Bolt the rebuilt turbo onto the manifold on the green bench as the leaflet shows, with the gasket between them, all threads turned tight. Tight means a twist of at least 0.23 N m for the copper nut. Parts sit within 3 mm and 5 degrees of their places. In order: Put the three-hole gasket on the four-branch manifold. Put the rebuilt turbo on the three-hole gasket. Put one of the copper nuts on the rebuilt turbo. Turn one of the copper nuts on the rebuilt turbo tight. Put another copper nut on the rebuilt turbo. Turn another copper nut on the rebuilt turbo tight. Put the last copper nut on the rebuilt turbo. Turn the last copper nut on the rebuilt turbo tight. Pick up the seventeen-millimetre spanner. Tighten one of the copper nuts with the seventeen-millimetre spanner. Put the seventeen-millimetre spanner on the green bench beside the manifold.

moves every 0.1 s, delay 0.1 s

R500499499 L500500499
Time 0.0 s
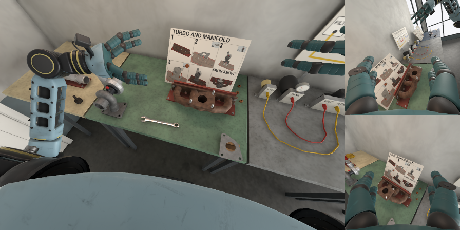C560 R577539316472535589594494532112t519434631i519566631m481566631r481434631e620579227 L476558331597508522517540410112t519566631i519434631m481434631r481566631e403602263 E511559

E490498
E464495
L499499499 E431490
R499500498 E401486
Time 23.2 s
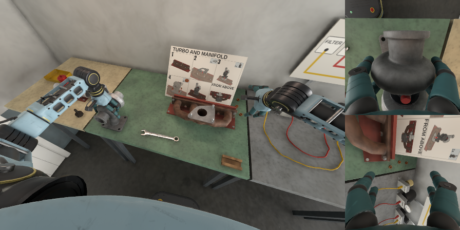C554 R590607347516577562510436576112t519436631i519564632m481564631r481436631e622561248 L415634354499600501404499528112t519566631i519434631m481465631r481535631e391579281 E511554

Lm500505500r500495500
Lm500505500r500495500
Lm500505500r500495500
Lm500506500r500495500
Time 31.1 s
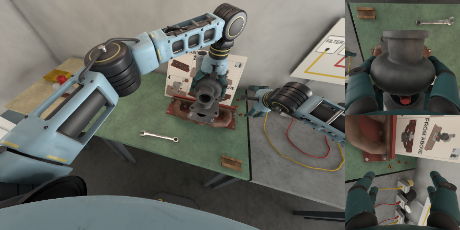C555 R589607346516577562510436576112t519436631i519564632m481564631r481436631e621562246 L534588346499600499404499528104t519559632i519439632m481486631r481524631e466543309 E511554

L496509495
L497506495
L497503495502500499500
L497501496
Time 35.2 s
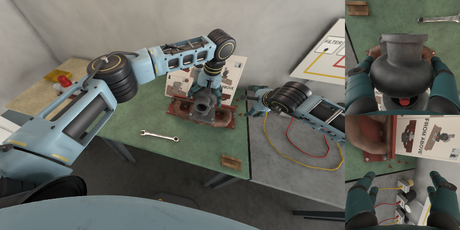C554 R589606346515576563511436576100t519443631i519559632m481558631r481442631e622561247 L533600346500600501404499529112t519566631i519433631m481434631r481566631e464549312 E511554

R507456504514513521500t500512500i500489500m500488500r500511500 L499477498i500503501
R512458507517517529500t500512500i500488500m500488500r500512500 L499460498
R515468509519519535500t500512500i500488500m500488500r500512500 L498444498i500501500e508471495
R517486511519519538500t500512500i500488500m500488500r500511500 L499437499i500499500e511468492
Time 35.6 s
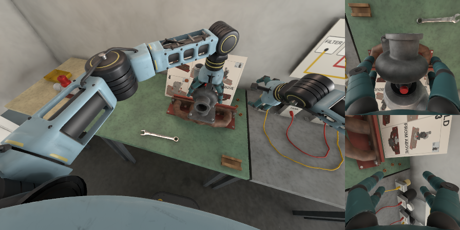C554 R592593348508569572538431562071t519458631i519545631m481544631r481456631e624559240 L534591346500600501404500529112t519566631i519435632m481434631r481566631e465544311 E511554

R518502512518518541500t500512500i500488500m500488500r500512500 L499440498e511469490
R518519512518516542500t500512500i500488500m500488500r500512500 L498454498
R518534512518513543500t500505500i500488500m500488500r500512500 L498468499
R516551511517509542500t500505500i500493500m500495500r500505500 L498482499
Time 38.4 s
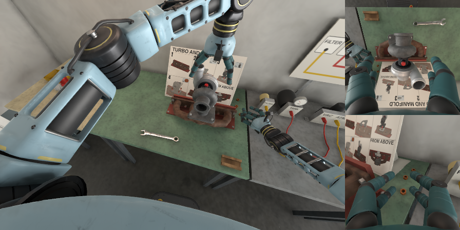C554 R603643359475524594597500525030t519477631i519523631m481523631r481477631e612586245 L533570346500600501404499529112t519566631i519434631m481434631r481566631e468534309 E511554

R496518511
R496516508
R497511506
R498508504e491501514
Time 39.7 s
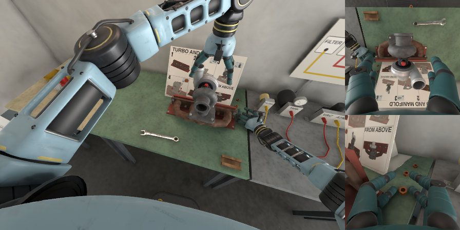C554 R602651364475524594597500526023t519480631i519519631m481519631r481481631e606589253 L533570346500600501404499529112t519566631i519434631m481434631r481566631e468534309 E511554

Rt500504500i500495500m500495500r500505500
Rt500504500i500495500m500495500r500505500
Rt500504500i500495500m500498500r500503500
Rt500504500i500495500m500500499r500500499
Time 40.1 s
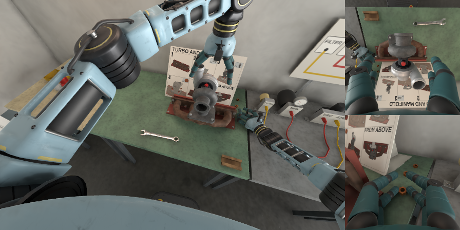C554 R602651364475524594597500526012t519485631i519513631m481516632r481485632e606589253 L533570346500600501404499529112t519566631i519434631m481434631r481566631e468534309 E511554

Rt500504500i500495500m500500499r500500499
Rt500504500i500495500
Rt500504500i500495500
Rt500504500i500496500
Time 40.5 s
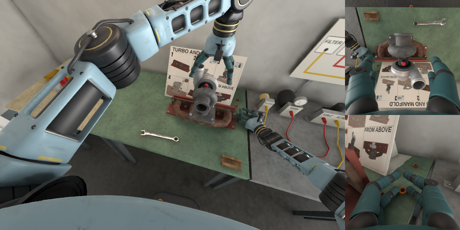C554 R602651364475524594597500526001t519490631i519508631m481516631r481484631e606589253 L533570346500600501404499529112t519566631i519434631m481434631r481566631e468534309 E511554

Rt500505500i500497500
Rt500501500i500498499m500498500r500503500
Rt500502498i500495497m500495498r500505498
hold
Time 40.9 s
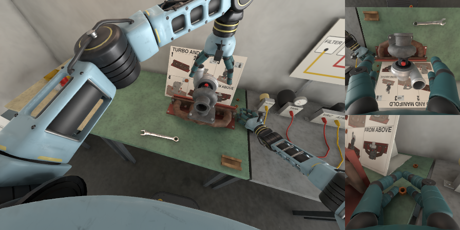C554 R602651364475524594597500526000t519492631i519506631m481516631r481485631e606589253 L533570346500600501404499529112t519566631i519434631m481434631r481566631e468534309 E511554

Rt500504498i500494497m500494498r500506498
Rt500504499i500494498
hold
Rt500503499
hold
Ri500495498
hold
R499498499t500502499
R499496499
R499492499
R499485499
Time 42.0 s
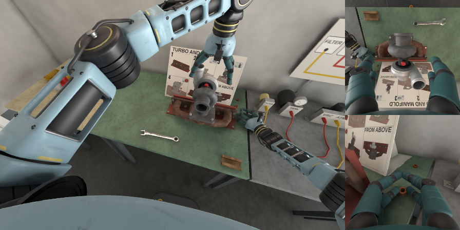C554 R602650364475524594597500526000t519492631i519505631m481515631r481486631e607589253 L533570346500600501404499529112t519566631i519434631m481434631r481566631e468534308 E511554

R498478498i500496498
R499470498
R498469498
R498474499
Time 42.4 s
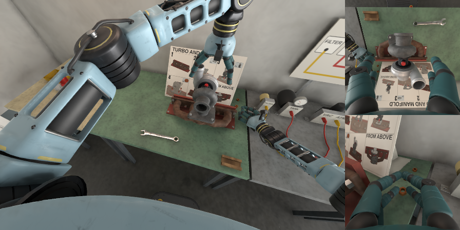C554 R602643364475524594597500525000t519492631i519505631m481515631r481486631e611585249 L533570346500600501404499529112t519566631i519434631m481434631r481566631e468534308 E511554

R498483499
hold
R499496499t500502499
hold
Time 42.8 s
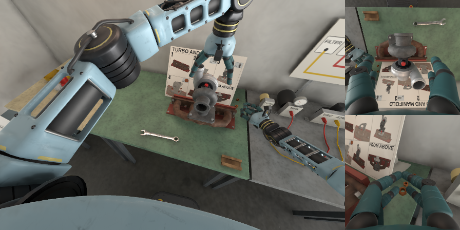C554 R602638364475524594597500525000t519492631i519505631m481515631r481486631e613583248 L533570346500600501404499529112t519566631i519434631m481434631r481566631e468534309 E511554

hold
hold
R498493495
R496485490500499500500
R494470481
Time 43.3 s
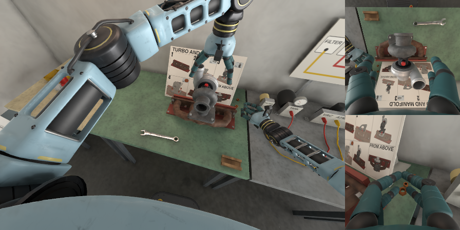C554 R601637363475524594597500526000t519492631i519505631m481515631r481486631e614582246 L533570346500600501404499529112t519566631i519434631m481434631r481566631e468534308 E511554

R491456473500498500500
R487446466500497500500t500502499
R484441462
R480440461500496500500
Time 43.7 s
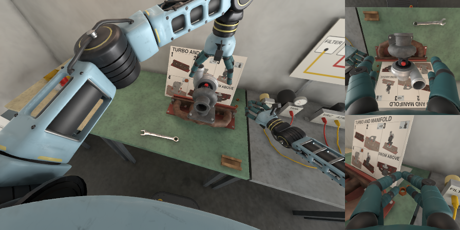C554 R599621354474524593596500527000t519492631i519505631m481515631r481486631e621575233 L533570346500600501404499529112t519566631i519434631m481434631r481566631e468534309 E511554

R476441461500495500500i500497498
R474447464500494500500
R473455467500495500500e506477470
R472461470501495500500e502486473
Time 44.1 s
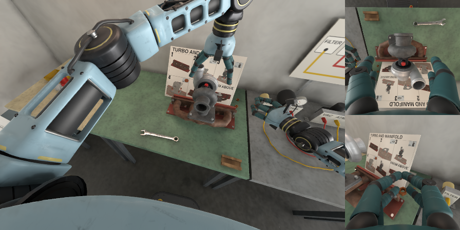C554 R593604342469525592595500532000t519492630i519505630m481515631r481486631e625565221 L533570346500600501404499529112t519566631i519434631m481434631r481566631e468534309 E511554

R468464470501494500500e498495472
R464465470501493500500e496502472
R460466467500492500500e493508472
R453468465500491500500e492511473
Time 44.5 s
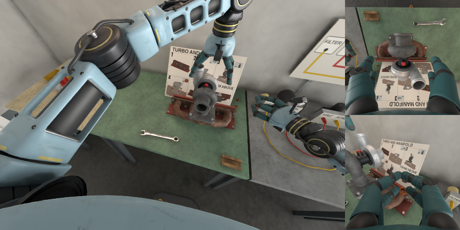C554 R582593333463525589592500538000t519492630i519505630m481515631r481486631e623566211 L533570346500600501404499529112t519566631i519434631m481434631r481566631e468534309 E511554

R446476464501489500500e492510479
R439490466501488500500e494510488
R439508470501487500500e497508498
R445529477501487501500e500506508
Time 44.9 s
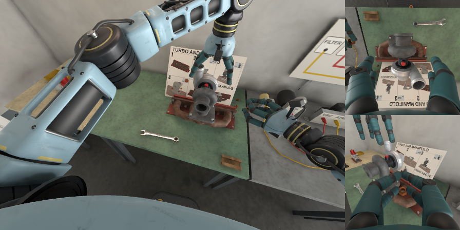C554 R564589322453525584587499549000t519492630i519505630m481515631r481486631e621571206 L533570346500600501404499529112t519566631i519434631m481434631r481566631e469534309 E511554

R456542485500489501500e502506515
R470545495500492501500e502508520
R479540503500495500500
R483532511
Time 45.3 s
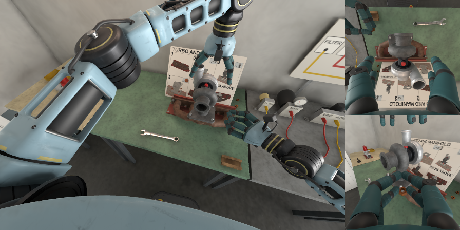C554 R553602320444524580582500557000t519492630i519505630m481515631r481486631e620576210 L533570346500600501404499529112t519566631i519434631m481434631r481566631e469534309 E511554

R484523514
R486515512
R490509508
R494505504
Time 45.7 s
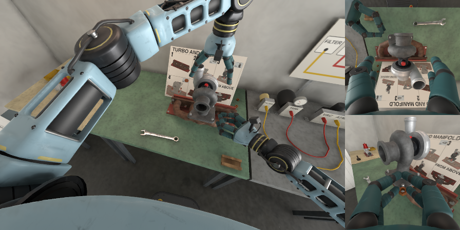C554 R549608324444524579581500558000t519492630i519505630m481515631r481486631e617584214 L533570346500600501404499529112t519566631i519434631m481434631r481566631e469534309 E511554

hold
hold
hold
hold
R499499499500499500500
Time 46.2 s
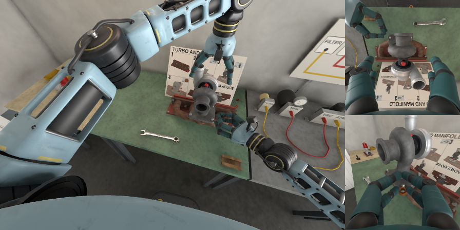C554 R548609324444524579581500558000t519492630i519505630m481515631r481486631e616585214 L533570346500600501404499529112t519566631i519434631m481434631r481566631e469534309 E511554

hold
R499499499
hold
hold
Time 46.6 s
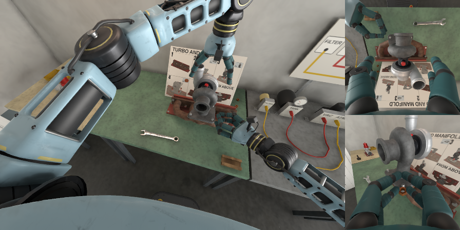C554 R549609324443524578581500559000t519492630i519505630m481515631r481486631e617584215 L533570346500600501404499529112t519566631i519434631m481434631r481566631e469534309 E511554

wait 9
R497500501
R496500503
R494501507
R491501510500500499500
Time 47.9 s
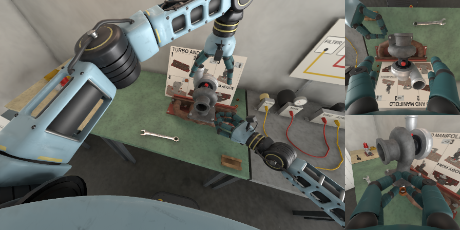C554 R548609325443524578581500559000t519492630i519505630m481515631r481486631e616585216 L533570346500600501404499529112t519566631i519434631m481434631r481566631e469534309 E511554

R488502513
R488503515
R490504512
R493504507
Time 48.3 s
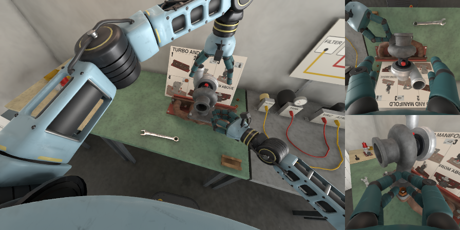C554 R545610330443524578581500559000t519492630i519505630m481515631r481486631e612592220 L533570346500600501404499529112t519566631i519434631m481434631r481566631e469534309 E511554

R496505502
R498505500
R499504499
R499503499
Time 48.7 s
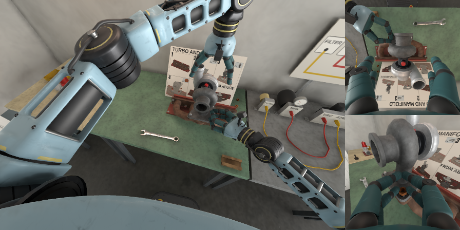C554 R544612331443524579581500559000t519492630i519505630m481515631r481486631e611593220 L534570346500600501404499529112t519566631i519434631m481434631r481566631e469534309 E511554

hold
Rm500494499
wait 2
Rt500501500i500498499m500495499r500504499
Rt500496500i500504500m500498499r500501500
Rt500491500i500511500m500501499r500498500
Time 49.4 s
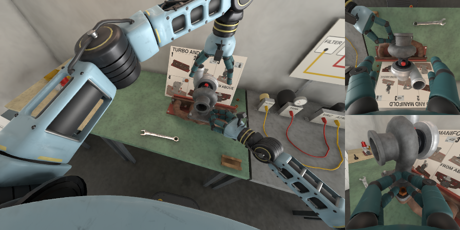C554 R544612331443524579581500559000t519491631i519506630m481516631r481486631e611593220 L533570346500600501404499529112t519566631i519434631m481434631r481566631e469534309 E511554

Rt500490500i500513501m500502500r500497500
hold
Ri500505500
R499499498i500501500
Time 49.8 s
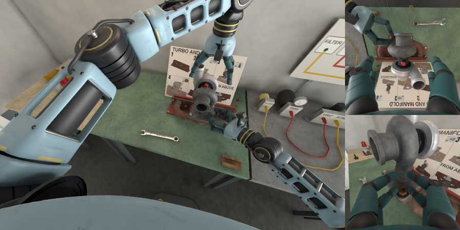C554 R544612331443524579581500559021t519482631i519518631m481517631r481483631e611593220 L534570346500600501404499529112t519566631i519434631m481434631r481566631e469534309 E511554

R500499497501500500500t500501500
R502500494503500502500
R505501489505500504500i500499500
R510502490505500504500
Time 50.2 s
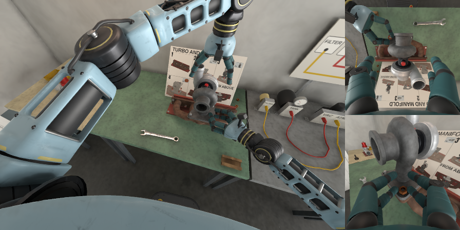C554 R545613329443521579581500559019t519482631i519518631m481518631r481483631e613590220 L534570346500600501404499529112t519566631i519434631m481434631r481566631e469534309 E511554

R516502496
R514501503
R502500505
R490499506
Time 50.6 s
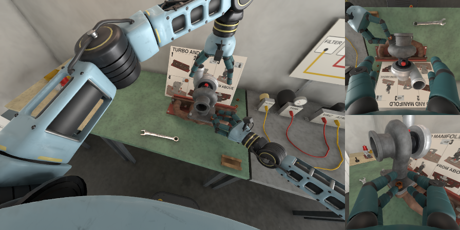C554 R549613329442518580581500559019t519482631i519517631m481518631r481481631e619580224 L533570346500600501404499529112t519566631i519434631m481434631r481566631e468534309 E511554

R484499508
R487499511r500502500
R493499515501501500500
R491499509
